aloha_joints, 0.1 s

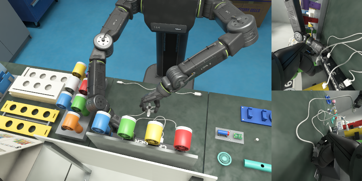R joints 85 17 -104 33 141 -57 -104, 700 -128 806, 37 3 -93, -9 100 0, 6, tips 15 26 90, 16 51 92, 6 37 57, -8 34 52, -17 33 47. L joints 112 22 -121 86 103 -19 -42, 640 -5 936, 64 -1 -76, 1 100 -1, 3, tips 17 -27 91, 16 -48 92, 5 -38 52, -9 -36 47, -19 -35 43. Torso joints 607. Base. Camera 1002 109 1701, -51 -21 -83, -24 97 -10
[1.961, 0.386, -2.113, 1.497, 1.800, -0.323, -0.733, 0.04, 0.017, -0.027, 0.091, 0.016, -0.048, 0.092, 0.005, -0.038, 0.052, -0.009, -0.036, 0.047, -0.019, -0.035, 0.043, 1.487, 0.304, -1.819, 0.579, 2.454, -0.992, -1.809, 0.07, 0.015, 0.026, 0.090, 0.016, 0.051, 0.092, 0.006, 0.037, 0.057, -0.008, 0.034, 0.052, -0.017, 0.033, 0.047, 0.607, 0.000, 0.000, 0.000]

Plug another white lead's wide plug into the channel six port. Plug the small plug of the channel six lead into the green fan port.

[1.962, 0.386, -2.113, 1.498, 1.799, -0.323, -0.731, 0.00, 0.018, -0.039, 0.085, 0.018, -0.036, 0.084, 0.005, -0.038, 0.053, -0.009, -0.037, 0.046, -0.019, -0.035, 0.043, 1.500, 0.334, -1.828, 0.641, 2.447, -0.970, -1.781, 0.00, 0.018, 0.050, 0.075, 0.020, 0.028, 0.074, 0.006, 0.037, 0.055, -0.008, 0.034, 0.050, -0.017, 0.033, 0.046, 0.607, 0.000, 0.000, 0.000]
